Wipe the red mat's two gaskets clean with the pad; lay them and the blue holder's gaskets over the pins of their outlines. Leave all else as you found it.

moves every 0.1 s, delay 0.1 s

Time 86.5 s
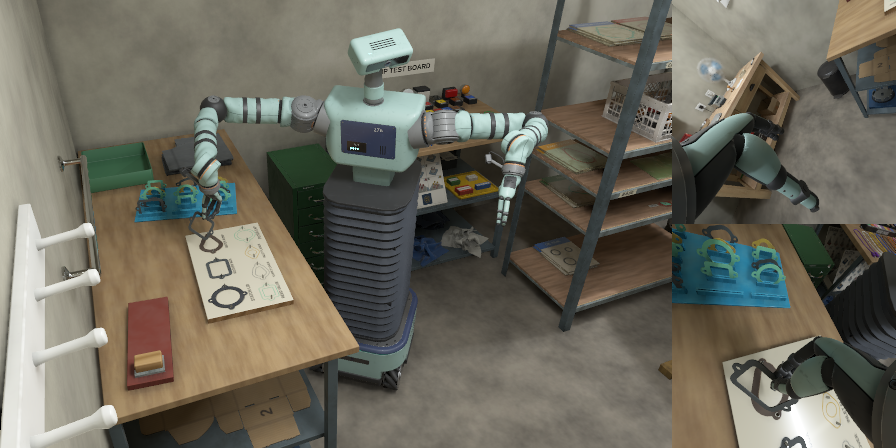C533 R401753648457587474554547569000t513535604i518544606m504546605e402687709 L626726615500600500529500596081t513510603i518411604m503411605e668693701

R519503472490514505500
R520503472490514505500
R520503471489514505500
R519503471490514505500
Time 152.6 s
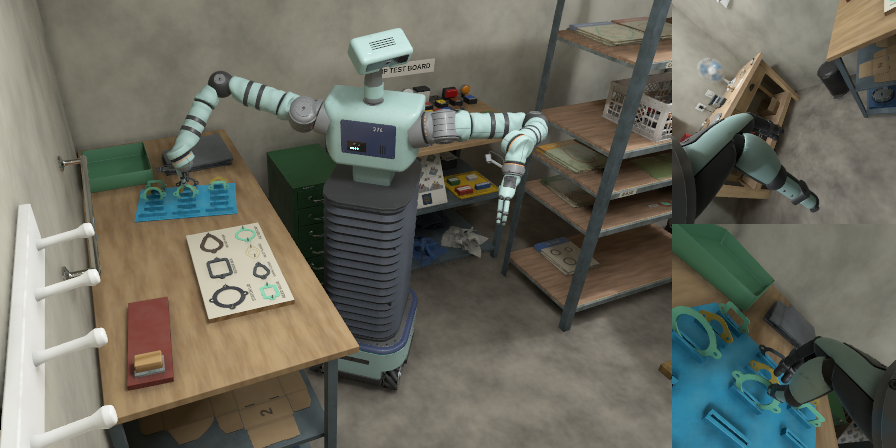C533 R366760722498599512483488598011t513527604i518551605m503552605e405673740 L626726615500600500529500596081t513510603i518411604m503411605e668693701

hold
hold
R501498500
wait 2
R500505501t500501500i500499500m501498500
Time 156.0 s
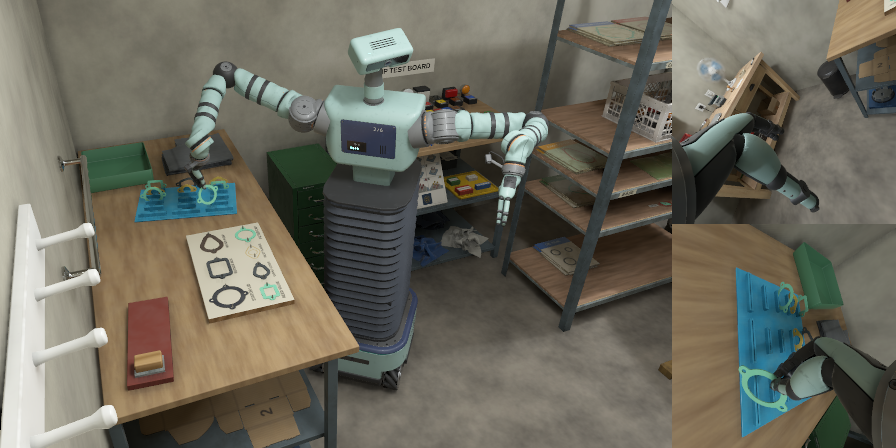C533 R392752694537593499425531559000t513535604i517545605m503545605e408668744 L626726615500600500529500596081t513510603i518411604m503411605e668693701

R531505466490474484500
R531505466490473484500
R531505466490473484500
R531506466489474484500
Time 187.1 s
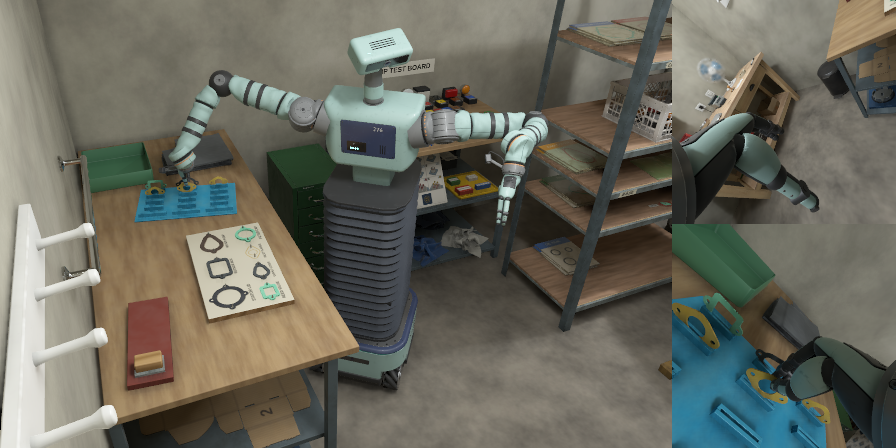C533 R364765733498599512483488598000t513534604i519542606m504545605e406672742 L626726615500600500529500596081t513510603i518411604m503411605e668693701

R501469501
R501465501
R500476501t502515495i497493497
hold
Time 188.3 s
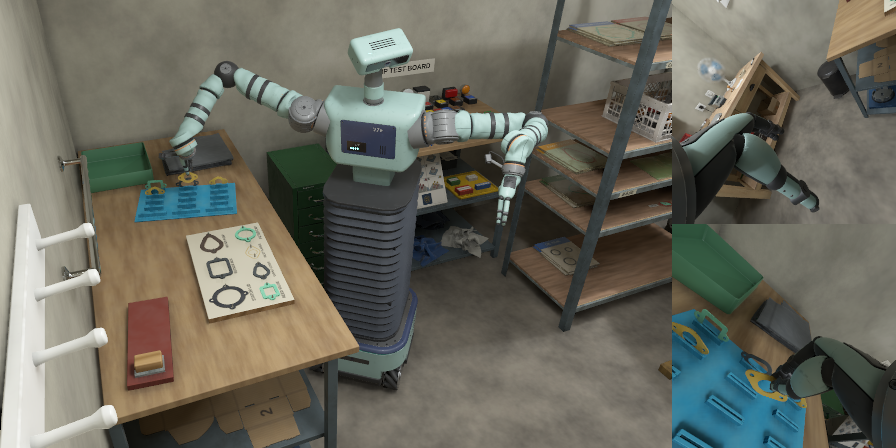C533 R371753725494600505494495600000t513534605i518542606m503545605e410667747 L626726615500600500529500596081t513510603i518411604m503411605e668693701

R529501469490515504500
R530501468489515504500
R530502468489515504500
R530502468490515504500
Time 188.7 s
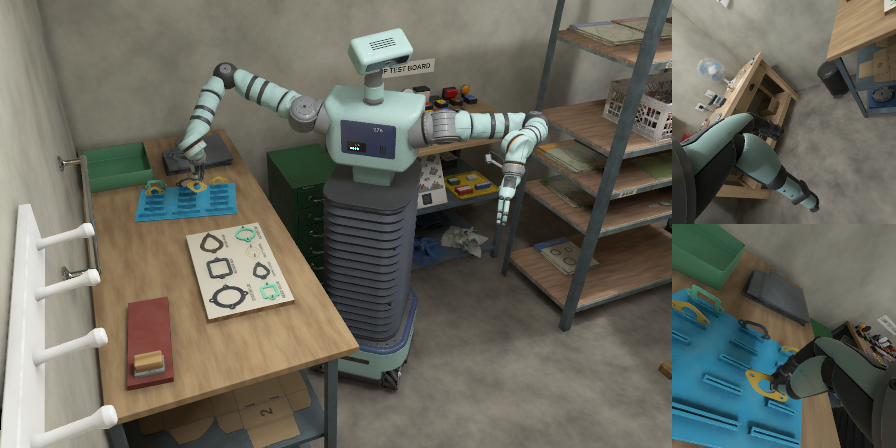C533 R383754710487599492516510598000t513534605i518542606m503545605e409668745 L626726615500600500529500596081t513510603i518411604m503411605e668693701

R530501467489515504500
R531501468489515504500
R531502468489515504500
R530502468489515504500
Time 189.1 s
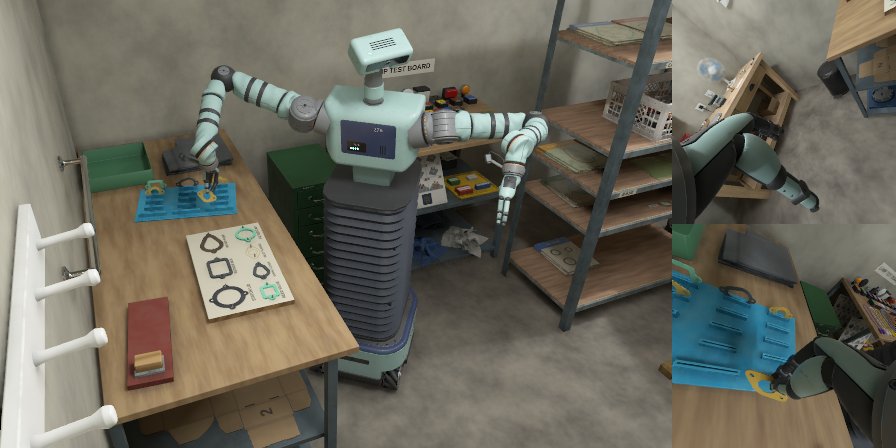C533 R394755696478596482534525591000t513534605i518542606m503545605e407670743 L626726615500600500529500596081t513510603i518411604m503411605e668693701

R530502467489515504500
R530502467490514504500
R530502467490514504500
R531502467489515504500
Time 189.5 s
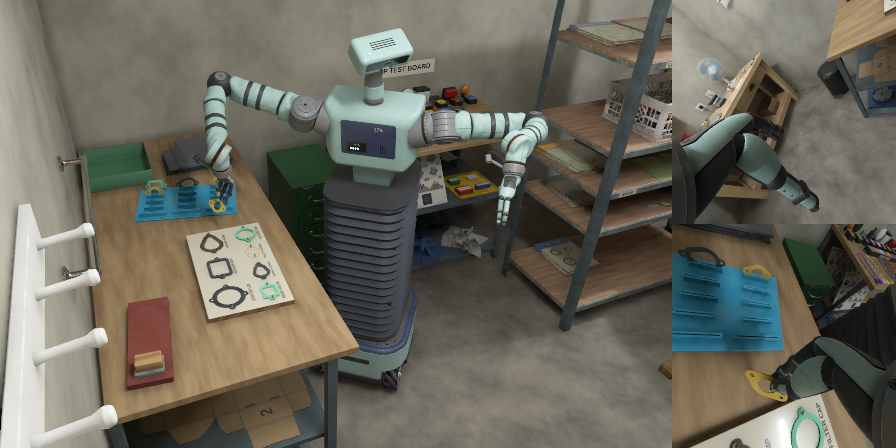C533 R406756681466590475550540576000t513534605i518542606m503545605e405673736 L626726615500600500529500596081t513510603i518411604m503411605e668693701

R531502468489515504500
R530502468489515505500e497507471
R530502468489515505500e498508468
R530501467489514504500
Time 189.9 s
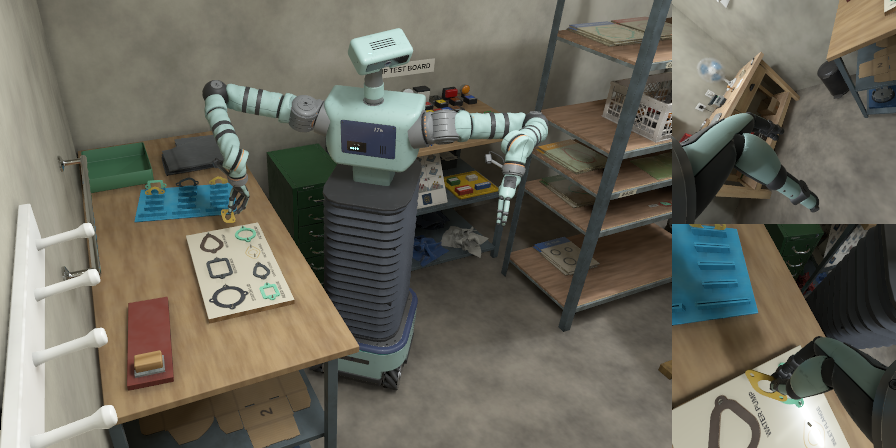C533 R420757664450581470562557553000t513534605i518542606m503545605e402678722 L626726615500600500529500596081t513510603i518411604m503411605e668693701

R530502467489514504500
R530503467489515504500
R529503468490515504500
R528504469490514504500
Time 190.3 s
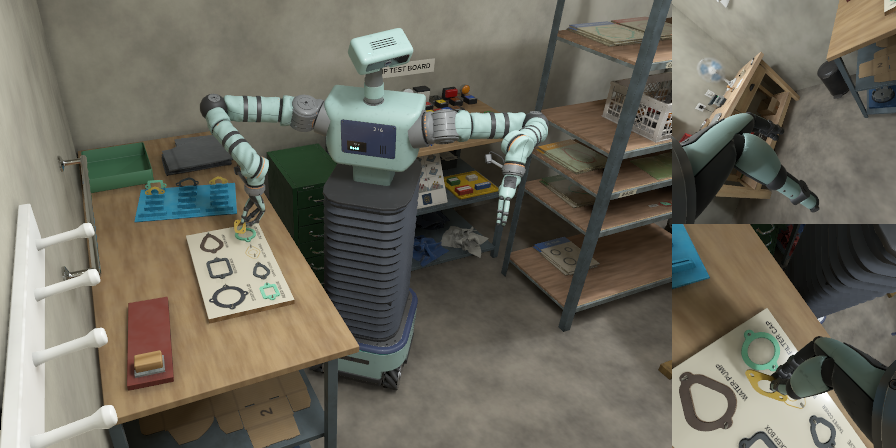C533 R431759651440574471567567532000t513534605i518542606m503545605e403683709 L626726615500600500529500596081t513510603i518411604m503411605e668693701

R525508473491511504500
R520513478493509503500
R513516486495506501500
R506515494t504514495
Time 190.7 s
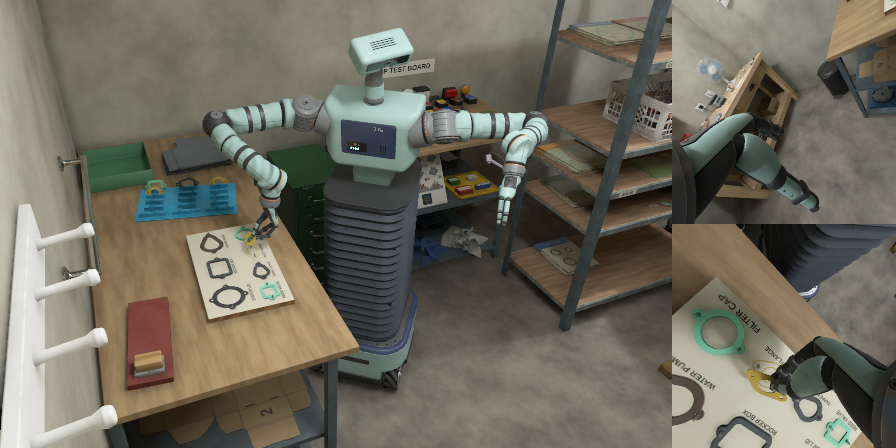C533 R441764638431567473567574512000t513534605i518542606m503545605e408693692 L626726615500600500529500596081t513510603i518411604m503411605e668693701

R502509499499500500500
hold
hold
hold
R499502500503497501500
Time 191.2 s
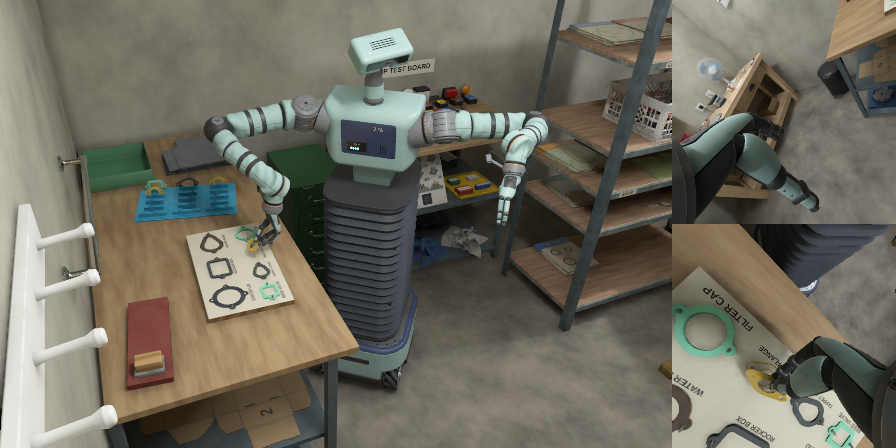C533 R442767638431567473567574511000t513534605i518543606m503545605e408694691 L626726615500600500529500596081t513510603i518411604m503411605e668693701

R499506499505494501500
R499509500
R500510502501499500500
R501509502
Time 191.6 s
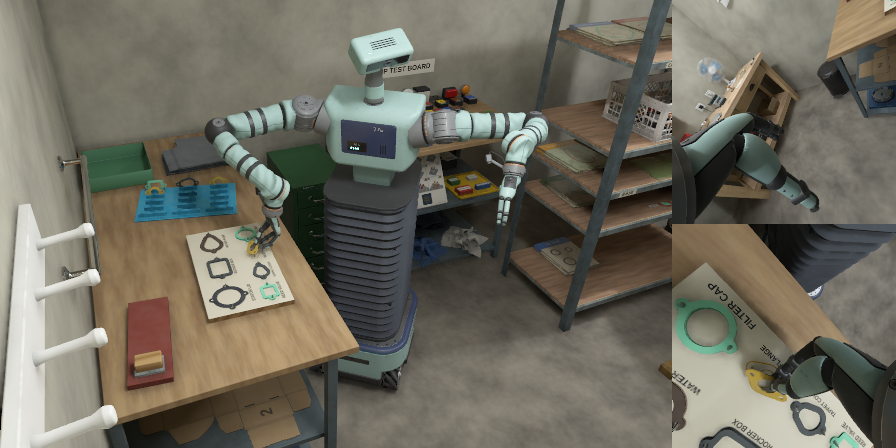C533 R442771637431567473565574518000t513534605i518543606m503545605e409696689 L626726615500600500529500596081t513510603i518411604m503411605e668693701

R501507502
hold
hold
hold
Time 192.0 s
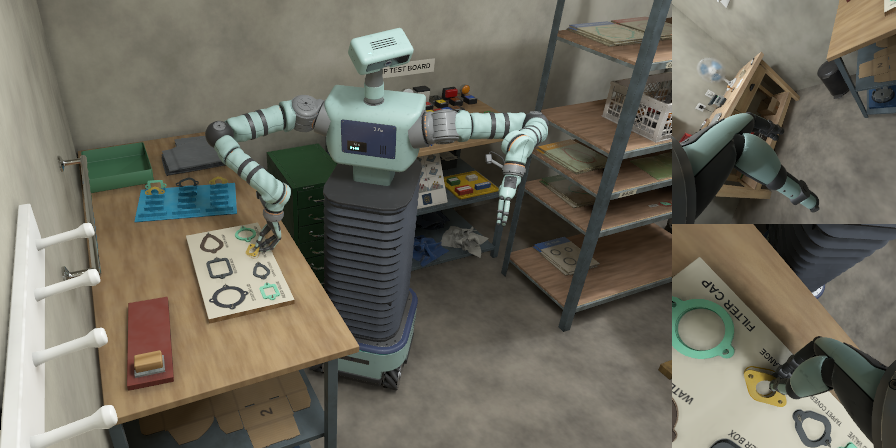C533 R442773638431567473565574518000t513534605i518543606m503545605e409698688 L626726615500600500529500596081t513510603i518411604m503411605e668693701

Rt501497500i500503501m500504500
Rt501498499
Rt502498499i499503501
Rt502498499i499503501m500504500
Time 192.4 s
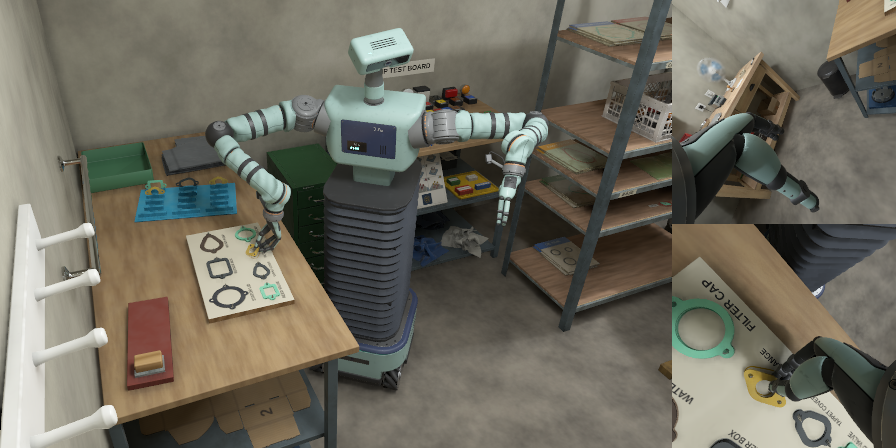C533 R442773638431567473565574518001t514532604i518546607m504546604e409698688 L626726615500600500529500596081t513510603i518411604m503411605e668693701

Rt500495500i500503501m500505501
Rt498494501i501503501
Ri501503501m500507503
hold
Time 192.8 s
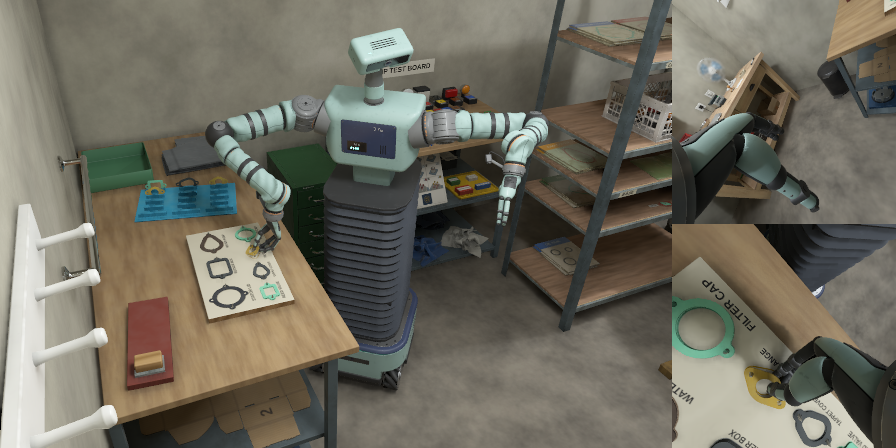C533 R442773637432568473565574518007t514527604i518549607m504547604e409698688 L626726615500600500529500596081t513510603i518411604m503411605e668693701

Rt499499500
R500500501i501503501m500507503
hold
hold
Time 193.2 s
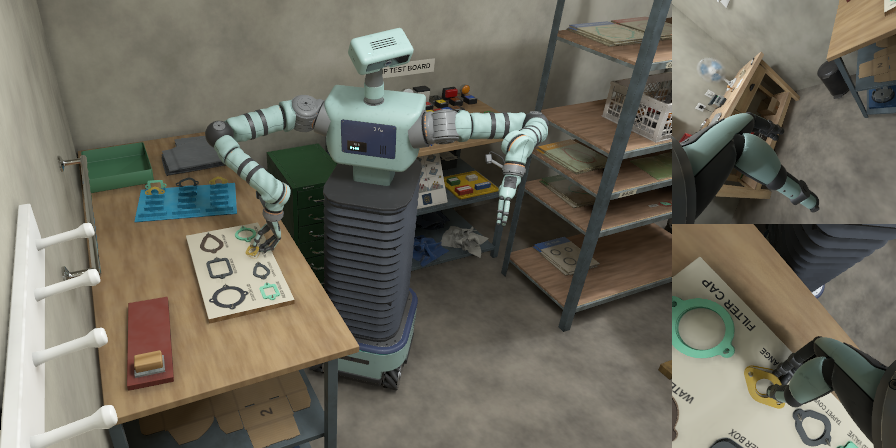C533 R442773637432568473565574518010t513526605i518549607m504548605e409698688 L626726615500600500529500596081t513510603i518411604m503411605e668693701

R503498503i500502500m500503501
R507495504i499500500m500500499
R511489505t500499500i499501500m500500499
R510481507500499500500t500497500i500507500m500501499e501488497
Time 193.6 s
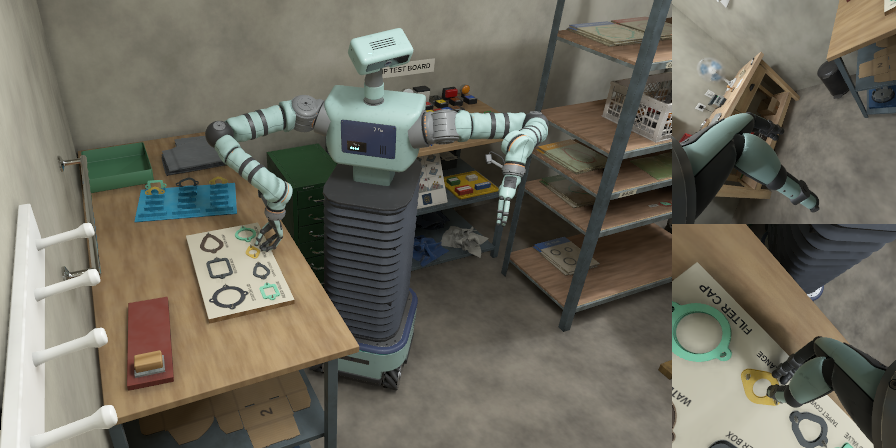C533 R444772638432568473565574518010t513526605i518549607m504549605e409697688 L626726615500600500529500596081t513510603i518411604m503411605e668693701

R494475515503496499500t500499500i500508500m500503500
R474473524506493498500t500502500i500507500
R462481529508489496500i500504499
R458490532509487495500
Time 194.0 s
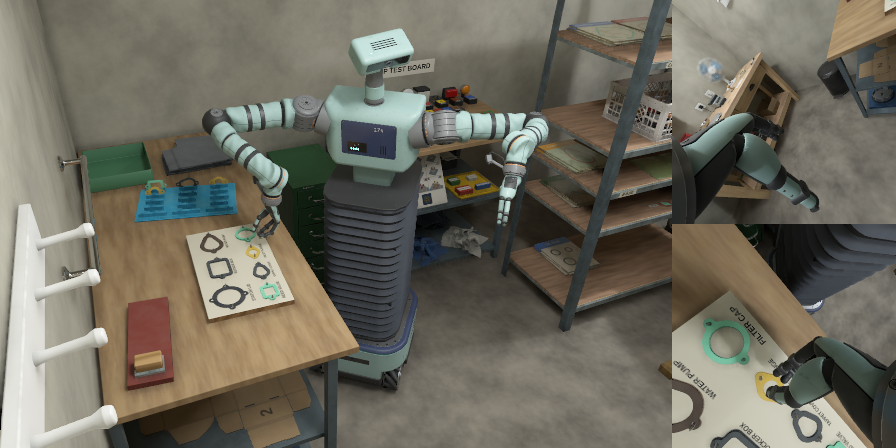C533 R439762646435571471565571528014t513525605i517552608m504551605e406690695 L626726615500600500529500596081t513510603i518411604m503411605e668693701

R457495532510486495500
R457497531510486496500i500499498
R457497531510486496500
R458497532511486495500i500498499
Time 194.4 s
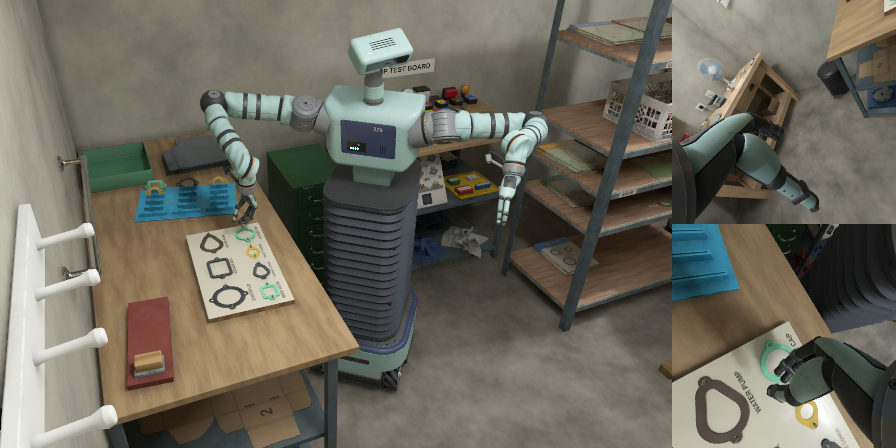C533 R419760662450581469561558554012t513527605i518552605m504552605e402680719 L626726615500600500529500596081t513510603i518411604m503411605e668693701

R458497532511486495500
R458497531510486496500
R458498531510486496500
R458498531510486496500
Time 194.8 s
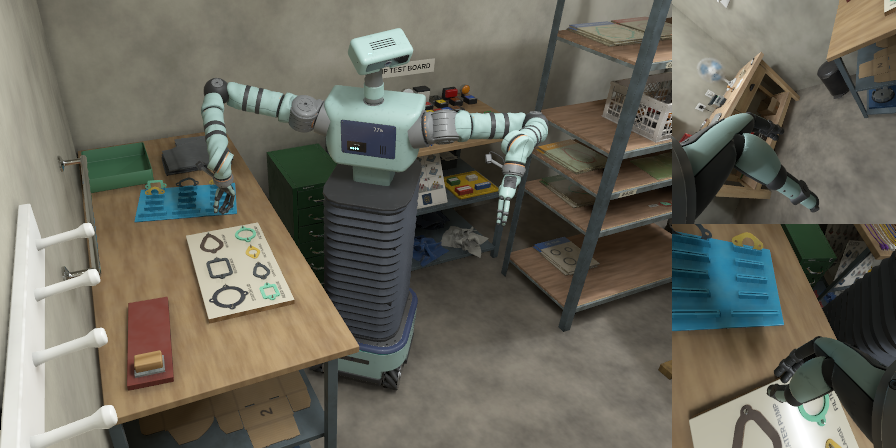C533 R401760676463589473551544574012t513527605i518552605m504552605e403675731 L626726615500600500529500596081t513510603i518411604m503411605e668693701

R458497531510486496500
R458497530510486496500
R458498530510486496500
R458498530510486496500
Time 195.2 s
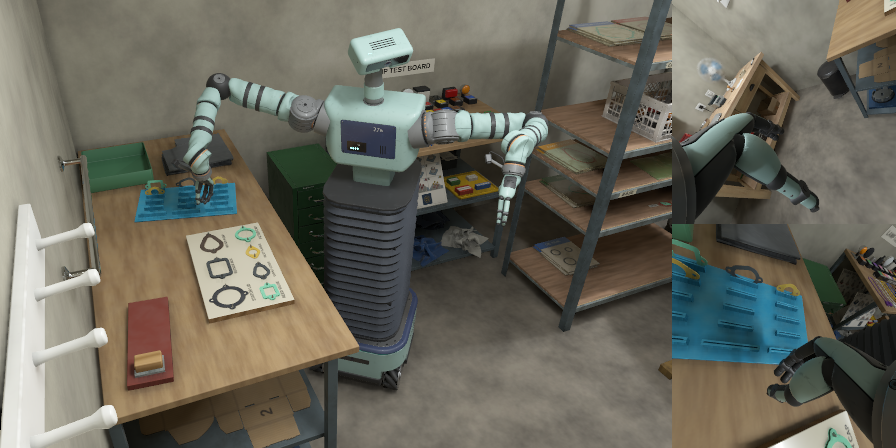C533 R383759690475595480537529588012t513527605i518552605m504552605e405674736 L626726615500600500529500596081t513510603i518411604m503411605e668693701

R458498531510485496500
R458498531511485496500
R458498530511486497500
R458498529510486497500
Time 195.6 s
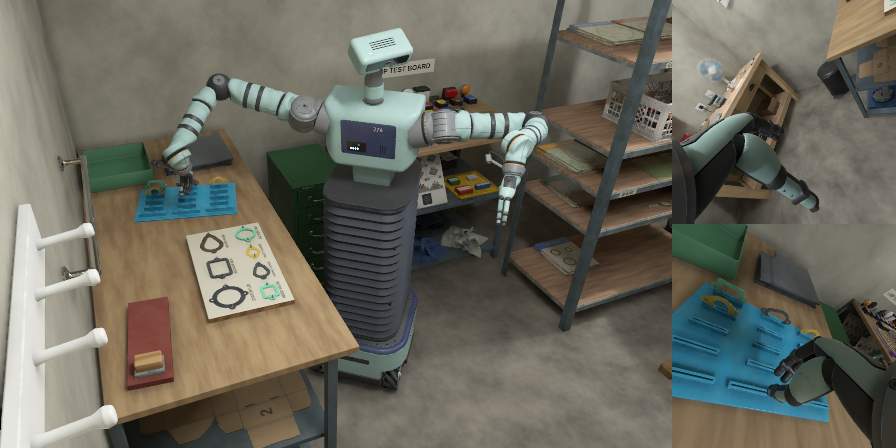C533 R365759704486599490519512597012t513527605i518552605m504552605e404675735 L626726615500600500529500596081t513510603i518411604m503411605e668693701

R459498530510485496500
R459498530510485496500
R460500529510486497500e496510485
R461502528510486497500
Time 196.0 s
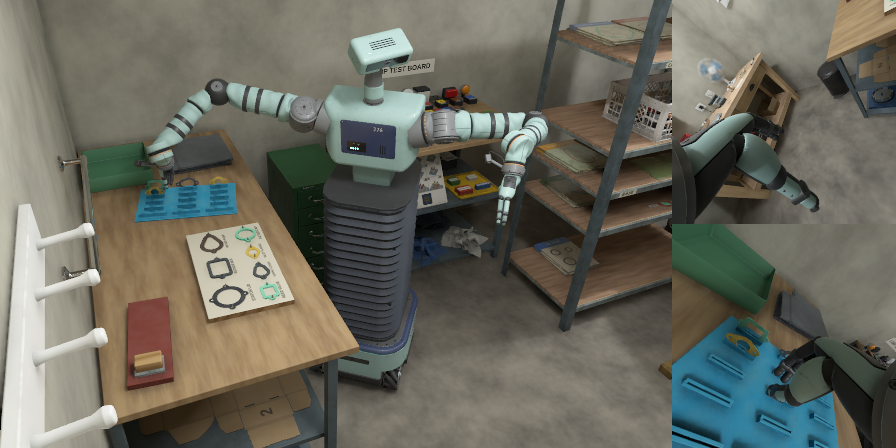C533 R350759717494600501500499600012t513527605i518552605m504552605e403678733 L626726615500600500529500596081t513510603i518411604m503411605e668693701

R465505523508488498500
R472511520506491498500
R482514513504494499500
R490514507
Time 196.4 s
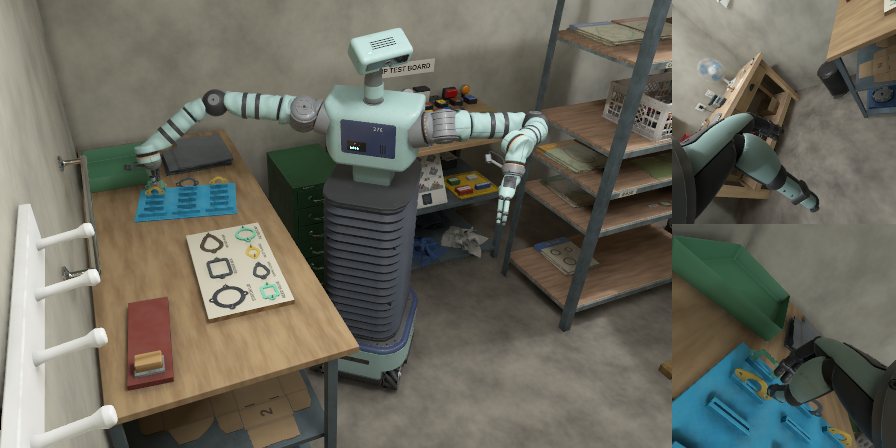C533 R336763727499599510485489598012t513527605i518552605m504552605e401685726 L626726615500600500529500596081t513510603i518411604m503411605e668693701

R496509503501499501500
hold
hold
hold
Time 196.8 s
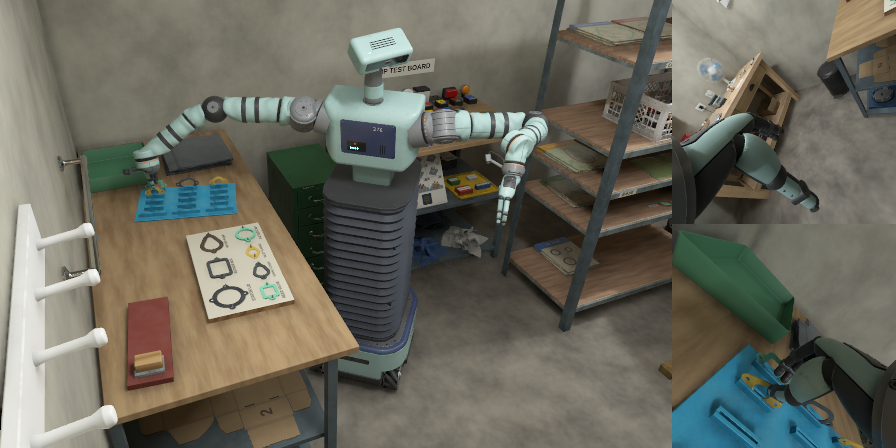C533 R335766728498599512483488598012t513527605i518552605m504552605e401690724 L626726615500600500529500596081t513510603i518411604m503411605e668693701

hold
R501504500t500503500i500497500m500498500
R501509499500499501500t500506500i500495500m500496500
R501506500i500495500
R501501501t500506500i500495500m500496500
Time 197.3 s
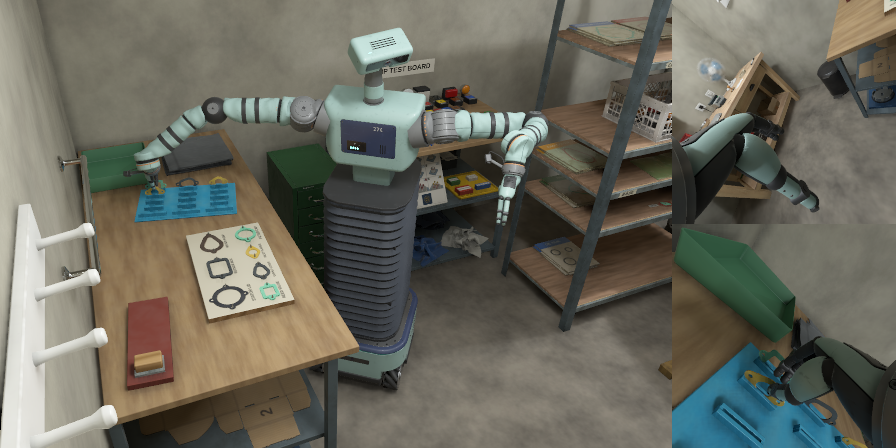C533 R335769728497599512483488598006t513530605i518549605m504549605e401691723 L626726615500600500529500596081t513510603i518411604m503411605e668693701

R501499501t500506500i500495500m500496500
Ri500495500m500496501
Rt500500499m500496500
R501498501t500505498i500496498m500500499
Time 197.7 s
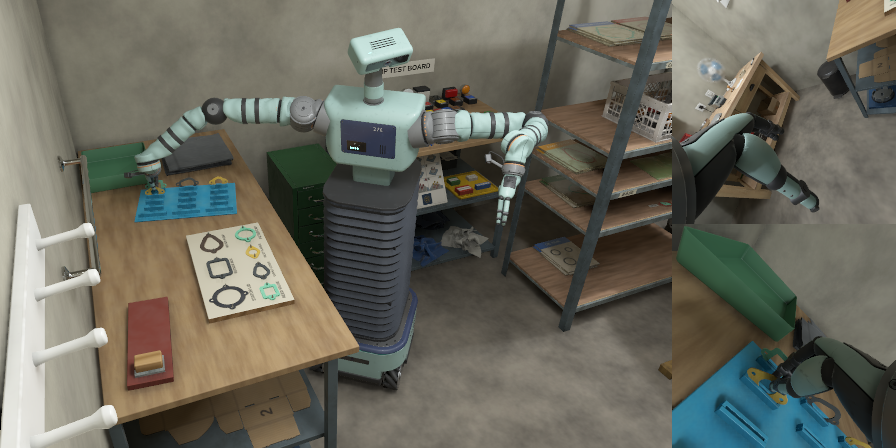C533 R335769728497599512483488598000t513534605i518545606m504546605e401691723 L626726615500600500529500596081t513510603i518411604m503411605e668693701

R500494501t501511496i499494497m500499498
R500488501t501517494i499492496m500498498
R501482501i499491496m500497498
R501477500m500496498
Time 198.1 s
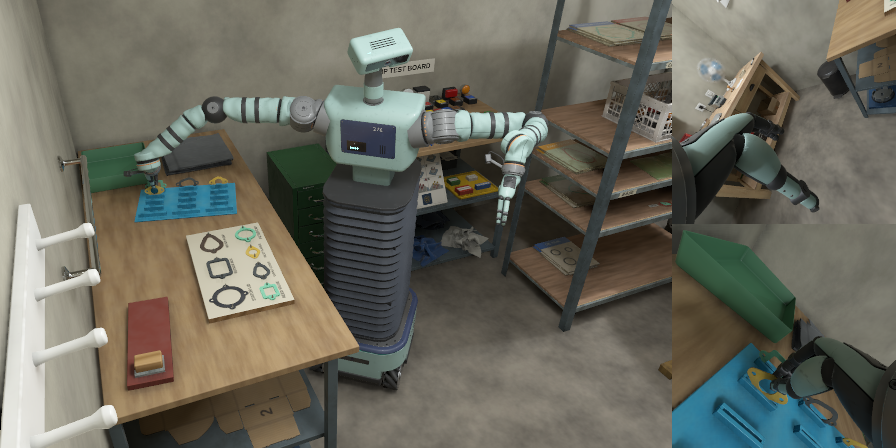C533 R335767728497599512483488598000t513535605i517545606m504546605e401690724 L625726615500600500529500596081t513510603i518411604m503411605e668693701

R501469501
R501465501
R501476501
hold
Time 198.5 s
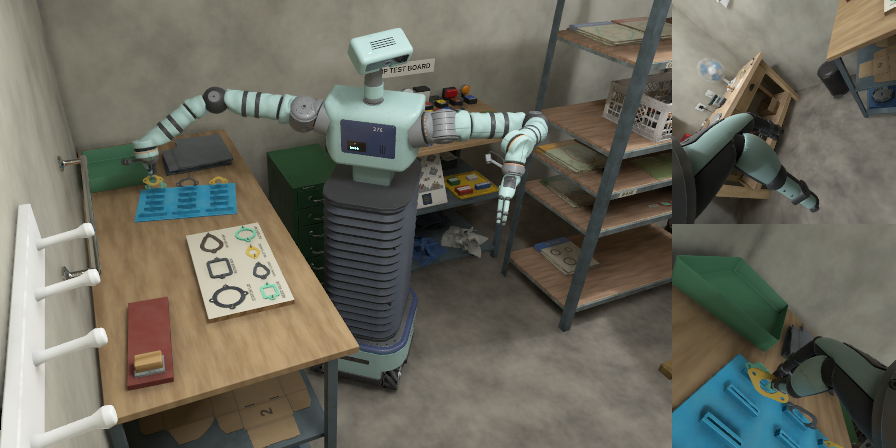C533 R335755728497599512483488598000t512536604i517545606m503546605e402682728 L626726615500600500529500596081t513510603i518411604m503411605e668693701

hold
hold
hold
R509498487498504501500
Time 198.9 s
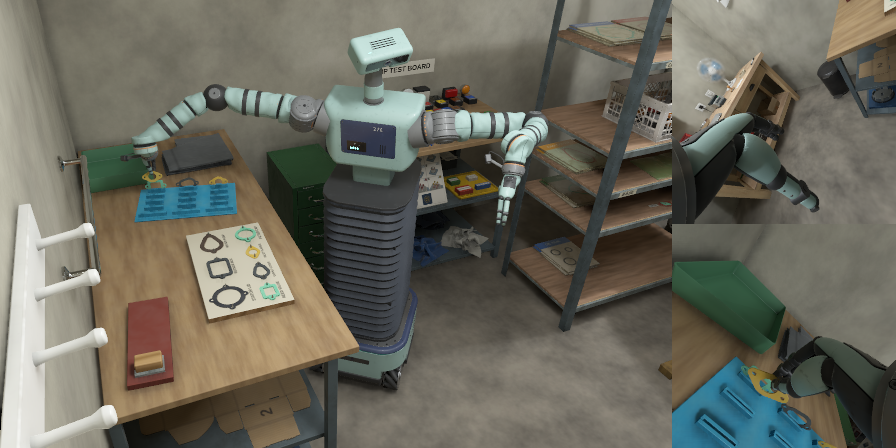C533 R335753728497599512483488598000t512536604i517545606m503546605e402681729 L625726615500600500529500596081t513510603i518411604m503411605e668693701

R518497471495508503500
R524496461492510504500
R527497457491513504500
R529498456490514504500
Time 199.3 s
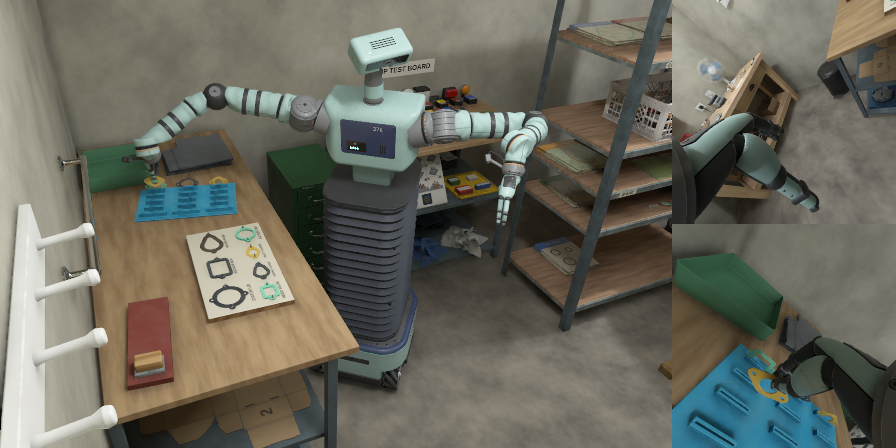C533 R341752717494600505493494600000t512536604i517545606m503546605e402680728 L626726615500600500529500596081t513510603i518411604m503411605e668693701

R531498456489514505500
R532498458489515505500
R533499460490515504500
R534499461490514504500
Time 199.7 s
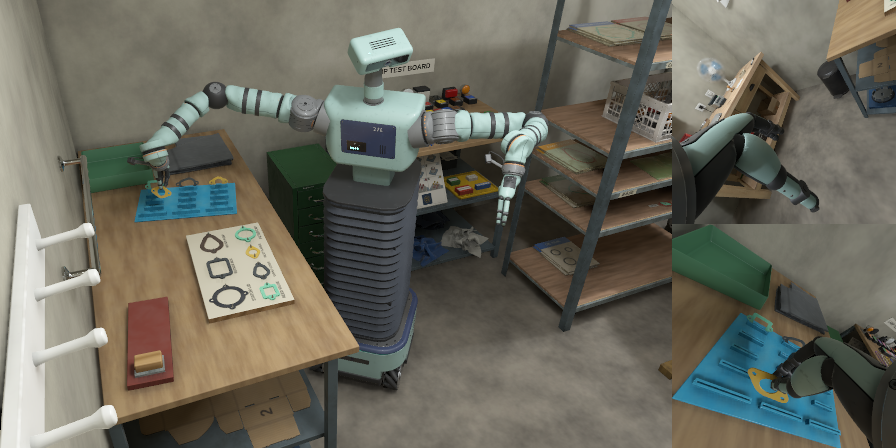C533 R355752694484598491517511598000t512536604i517545606m503546605e402678725 L626726615500600500529500596081t513510603i518411604m503411605e668693701

R536500463489514504500
R537500465489514505500
R539501466489515505500
R540502468489515504500
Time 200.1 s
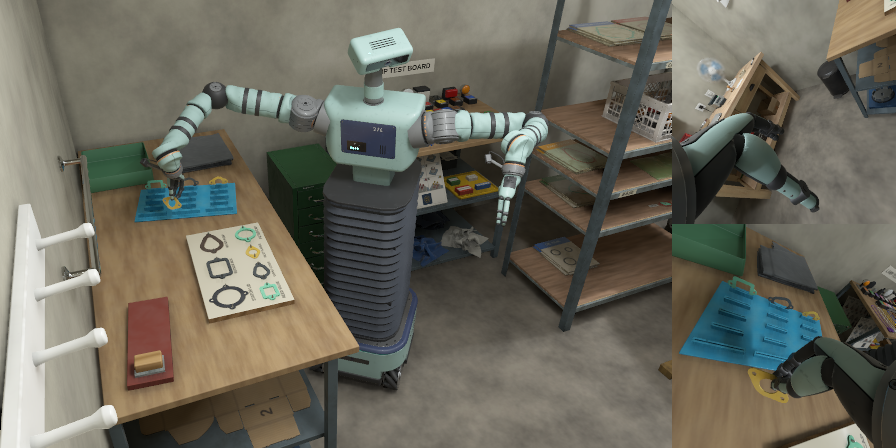C533 R370752677473594481535528589000t512536604i517545606m503546605e402678724 L626726615500600500529500596081t513510603i518411604m503411605e668693701

R541502469490514504500
R542502470490514504500e500501491
R544503472489514504500e501499490
R546504474489514504500e500503489
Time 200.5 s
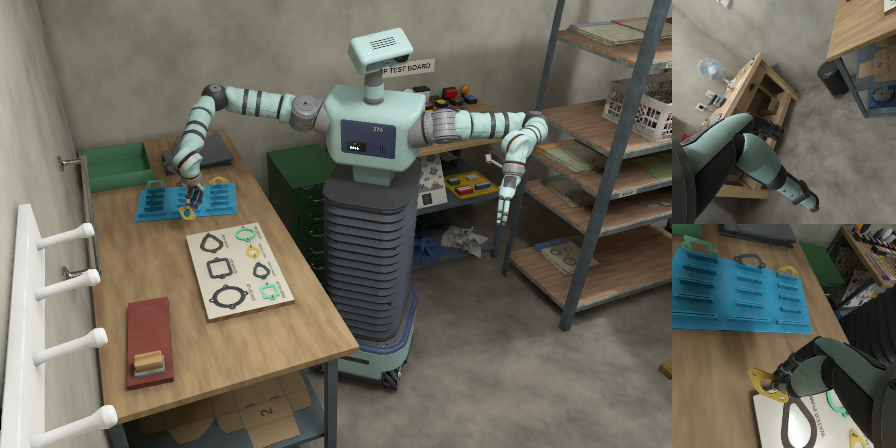C533 R387753663461589474550544574000t512536604i517545606m503546605e402678720 L626726615500600500529500596081t513510603i518411604m503411605e668693701

R546504475489514504500e500507486
R547503477489514504500t502513495i499490496m500495498
R549505478489514504500
R550505479489514504500
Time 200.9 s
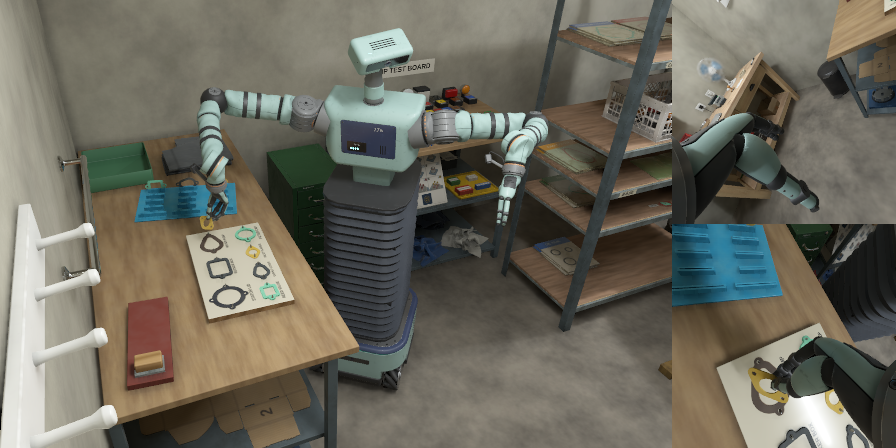C533 R407755651448580471560558554000t512536604i517545606m503546605e402682713 L626726615500600500529500596081t513510603i518411604m503411605e668693701

R551506481490514505500
R551507484490514504500
R550508486490513504500
R543512488492511503500
